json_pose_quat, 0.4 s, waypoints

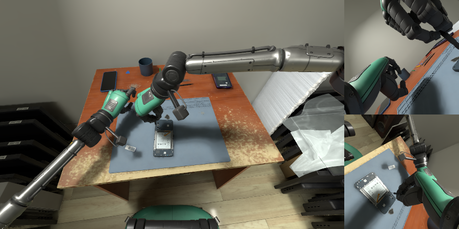R 437 64 852, 23 -13 -97, -21 96 -18, 0, tips 15 36 125, 21 47 122, 4 52 123, -9 33 67, -19 34 62. L 555 162 822, 74 -24 -63, -53 37 -76, 11, tips 17 -29 106, 18 -65 108, 7 -44 74, -10 -40 66, -21 -39 60. Base. Head 0 44. Camera 148 0 1257, 60 0 -80, 0 -100 0
{"right": {"position": [0.437, 0.064, 0.852], "rotation": [0.106, -0.117, 0.984, -0.078], "gripper": 0.000, "thumb": [0.015, 0.036, 0.125], "index": [0.021, 0.047, 0.122], "middle": [0.004, 0.052, 0.123], "ring": [-0.009, 0.033, 0.067], "little": [-0.019, 0.034, 0.062]}, "left": {"position": [0.555, 0.162, 0.822], "rotation": [0.283, -0.460, 0.778, -0.322], "gripper": 0.011, "thumb": [0.017, -0.029, 0.106], "index": [0.018, -0.065, 0.108], "middle": [0.007, -0.044, 0.074], "ring": [-0.010, -0.040, 0.066], "little": [-0.021, -0.039, 0.060]}, "base": [0.000, 0.000, 0.000], "head": [0.003, 0.766]}

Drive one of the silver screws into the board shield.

{"right": {"position": [0.439, 0.061, 0.851], "rotation": [0.123, -0.507, 0.853, -0.029], "thumb": [0.015, 0.041, 0.123], "index": [0.021, 0.046, 0.121], "middle": [0.004, 0.050, 0.122], "ring": [-0.009, 0.032, 0.068], "little": [-0.019, 0.033, 0.063]}, "left": {"thumb": [0.017, -0.028, 0.106]}, "head": [0.004, 0.766]}
